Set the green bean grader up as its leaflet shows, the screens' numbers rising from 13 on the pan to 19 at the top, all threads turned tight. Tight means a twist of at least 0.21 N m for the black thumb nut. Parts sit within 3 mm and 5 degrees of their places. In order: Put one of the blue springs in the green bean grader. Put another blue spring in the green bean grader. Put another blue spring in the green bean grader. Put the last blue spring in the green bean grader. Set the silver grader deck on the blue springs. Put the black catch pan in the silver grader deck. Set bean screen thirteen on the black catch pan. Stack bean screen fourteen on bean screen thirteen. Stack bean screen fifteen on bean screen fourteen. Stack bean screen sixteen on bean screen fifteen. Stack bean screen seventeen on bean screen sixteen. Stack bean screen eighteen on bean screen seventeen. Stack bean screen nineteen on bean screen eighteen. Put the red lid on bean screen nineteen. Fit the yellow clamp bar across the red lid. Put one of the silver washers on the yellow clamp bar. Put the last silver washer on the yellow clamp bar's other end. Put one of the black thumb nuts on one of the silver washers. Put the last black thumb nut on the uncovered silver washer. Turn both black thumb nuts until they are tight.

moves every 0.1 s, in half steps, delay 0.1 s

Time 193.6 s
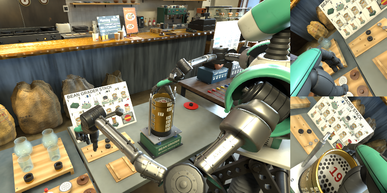C528 R522625477502600496418504557096t515482620i521613619m504614620r487612619l471610599e608574521 L446635401500600500555500416037t515479625i524427626m506427625r490460566l479461559e520603328

hold
hold
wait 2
R501502499t499508502i500493503m500497501
Rt500501500i500500501m500500501
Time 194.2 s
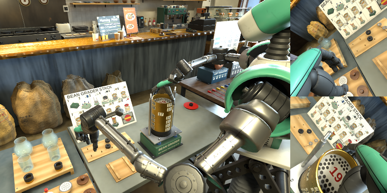C528 R522625477502600496418503557096t515482620i521613619m504614620r487612619l471610599e608575521 L446635401500600500555500416037t515479625i524427626m506427625r490460566l479461559e520603328

Rt500499499i500501499m500501499r500501499l500501499
Rt500498499i500500499m500501499r500502499l500502498
Rt500497499i500500499m500502498r500503498l500503498
Rt500497499i500502499m500502498r500504498l500503498
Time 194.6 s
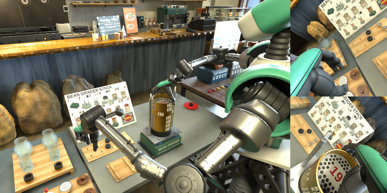C528 R522625477502600496418504557096t515481618i521616617m504616619r487614618l471611597e608575521 L446635401500600500555500416037t515479625i524427626m506427625r490460566l479461559e520603328

Rt500492495i500507495m500505496r500508494l500507494
Rt500493496i500508495r500508494
Rt499495497i500505497r500505496
Rt500499499i500500501
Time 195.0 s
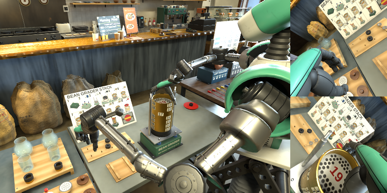C528 R522626477502600496418504557096t515473614i521623613m504621616r487622612l471618592e608575521 L446635401500600500555500416037t515479625i524427626m506427625r490460566l479461559e520603328

R500488500i500497502m500501500
R500470500
R503454503
R511448506
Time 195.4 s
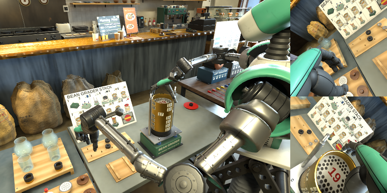C528 R522622477502600496418504557096t515472614i521621614m504622615r487623612l471618591e608574521 L446635401500600500555500416037t515479625i524427626m506427625r490460566l479461559e520603328

R524450512500504500500t500505503i500496504m500495504r500494504l501494505e523474511
R544460524500508500500t500511507i500490507m500489508r500488508l501489509
R561476540501512501500t500511507i500488508m500488508r500488508l500489509
R577498559503516500500i500486507m500487506r500488506l500490507
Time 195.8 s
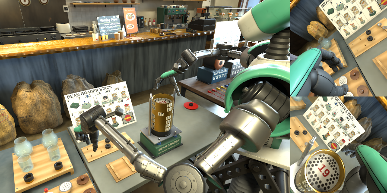C528 R529612481501600496420503560096t515479619i521615619m504615621r487614617l472611598e612570523 L446635401500600500555500416037t515479625i524427626m506427625r490460566l479461559e520603328

R577522573501520499500i500487505m500487503r500487503l500491506
R566542581501522499500t500507503i500488503m500488502r500488501l501491505
R552556587501522499500t500511503i500492501m500489500r500489500
R542564589501522499500t500513502i500490500m500488500r500488500l500494503
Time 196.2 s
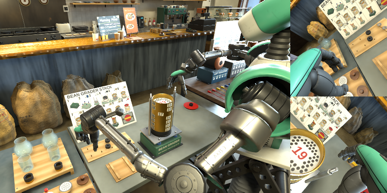C528 R543618496501600497429502571096t515487623i521598626m504599626r487599622l472599605e632570526 L446635401500600500555500416037t515479625i524427626m506427625r490460566l479461559e520603328

R536568589500522500500t500509501i500489500m500488500r500488500l500492503
R532570590501520501500t500510500i500489500m500488500r500488500l500490503
R532570590503518500500t500512500i500489500m500488500r500489500l500490502
R531570589503516500500t500512500i500491500m500495500r500495500l500493501
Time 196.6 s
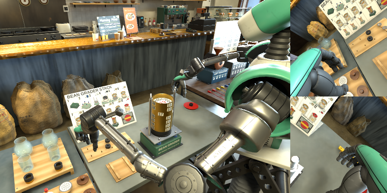C528 R551632515500600497441502580068t515501624i521585626m504584625r487584621l473588609e645572524 L446635401500600500555500416037t515479625i524427626m506427625r490460566l479461559e520603328

R531568589501514501500t500512500i500496500m500495500r500496500l500495500e525498494
R532568590501512501500t500502500i500499500m500498500l500495500
R535566590503512500500t500510499i500494499m500495499
R539566589501510499500t500503500i500498500m500499500
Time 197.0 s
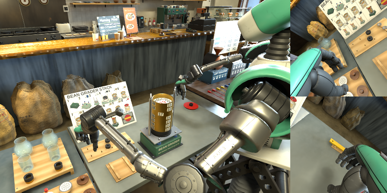C528 R557647534500600498449502586051t515512624i521579626m504578625r487579622l472581609e651572523 L446636401500600500555500416037t515479625i524427626m506427625r490460566l479461559e520603328

R542564589t500507500i500496500m500498500
R546562590501504501500t500499500i500502500m500501500
R549558590t500499500m500501500
R550556589
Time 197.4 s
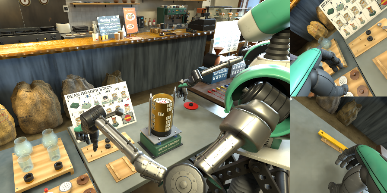C528 R566661553501600498453502588044t515517624i521576625m504576625r487578622l472580609e654574522 L446635401500600500555500416037t515479625i524427626m506427625r490460566l479461559e520603328

R555554587
R558552587503498500500
R560550587503496500500
R562548586501494501500
